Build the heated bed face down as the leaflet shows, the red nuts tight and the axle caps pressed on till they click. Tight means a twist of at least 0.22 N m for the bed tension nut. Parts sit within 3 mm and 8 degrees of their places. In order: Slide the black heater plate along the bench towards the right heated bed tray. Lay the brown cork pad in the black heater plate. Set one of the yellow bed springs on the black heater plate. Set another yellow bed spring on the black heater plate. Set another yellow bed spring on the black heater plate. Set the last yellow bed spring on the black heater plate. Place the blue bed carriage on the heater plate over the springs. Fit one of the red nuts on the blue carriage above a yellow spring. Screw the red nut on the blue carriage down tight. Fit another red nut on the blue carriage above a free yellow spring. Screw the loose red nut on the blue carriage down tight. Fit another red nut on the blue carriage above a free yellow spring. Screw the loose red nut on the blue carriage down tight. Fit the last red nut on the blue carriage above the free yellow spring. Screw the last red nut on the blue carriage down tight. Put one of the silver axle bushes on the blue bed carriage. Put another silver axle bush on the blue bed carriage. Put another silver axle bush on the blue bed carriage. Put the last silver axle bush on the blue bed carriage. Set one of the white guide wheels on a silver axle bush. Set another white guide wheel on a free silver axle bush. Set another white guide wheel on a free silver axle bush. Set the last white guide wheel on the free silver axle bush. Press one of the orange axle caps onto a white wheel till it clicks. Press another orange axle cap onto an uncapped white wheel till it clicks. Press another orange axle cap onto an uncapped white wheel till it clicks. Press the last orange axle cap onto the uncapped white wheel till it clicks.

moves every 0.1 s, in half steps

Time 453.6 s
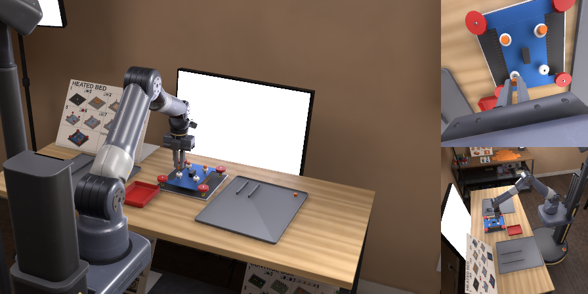C525 R471727690500600500594500467013e447623622

R500500498
hold
hold
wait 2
R502498494
hold
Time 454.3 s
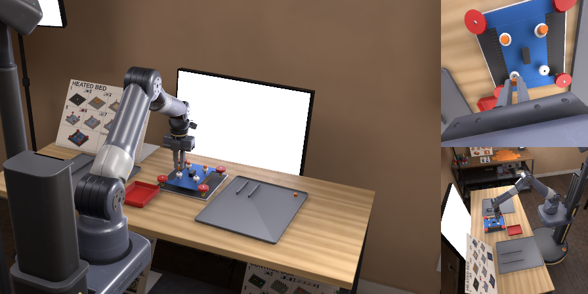C525 R471728689500600500595500468013e447623622

hold
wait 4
R500500498
R500504498
R498508498
R498510498
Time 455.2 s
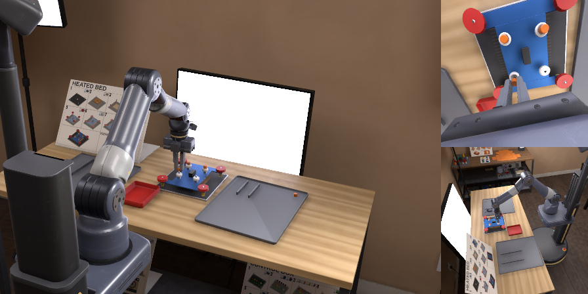C525 R471729689500600499595500468013e447624623

R500510498
R500510498
R500508498
R500508498
R500510498
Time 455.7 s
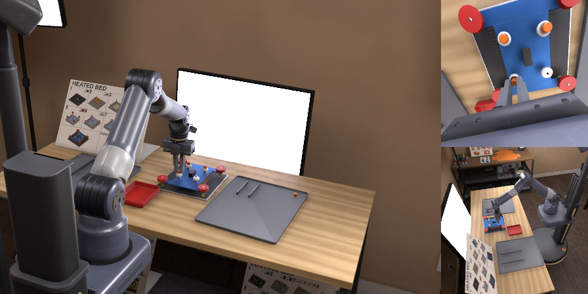C525 R471732689500600500595500468013e447625624

R500510498
R500510498
R500512498
hold
R500500500
R500500498
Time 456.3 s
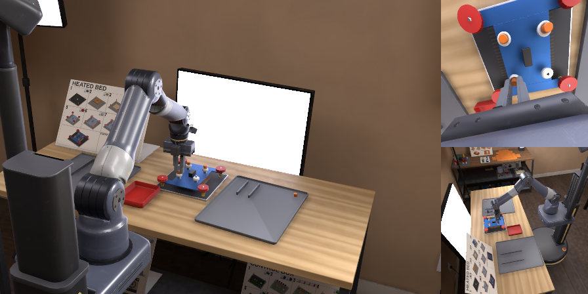C525 R471732689500600500595500468013e447626624

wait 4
R500498498
hold
R500496498
hold
hold
R500496498502500500514
R500496498502500500511
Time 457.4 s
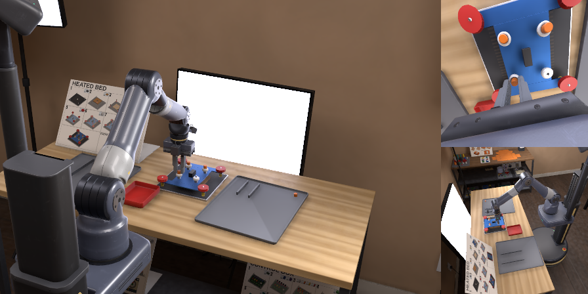C525 R471732689500600500595500468018e447625624

hold
R500500498
R502488496
R508468496500502500500
R532462494504506498506
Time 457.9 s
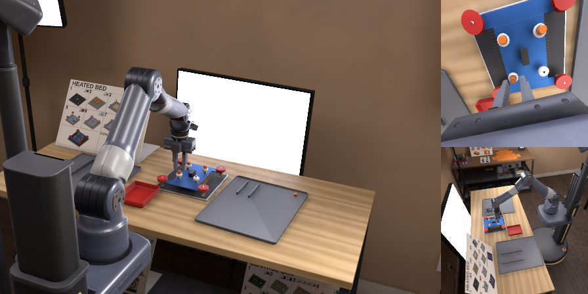C525 R472728689500600501594500467024e447624623

R571474490508512496500
R599486486512518495500
R607494484512520495500
R609498482512520495500
R609500482512518493500
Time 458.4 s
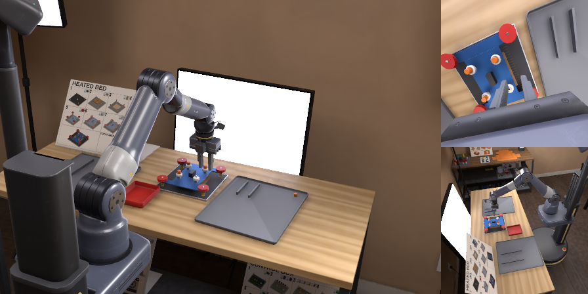C525 R496725686505599510588500453030e458623617

R611498484513518491500
R609496484513520491500
R607498482513520491500
R611498482513520491500
R611496484513518491500
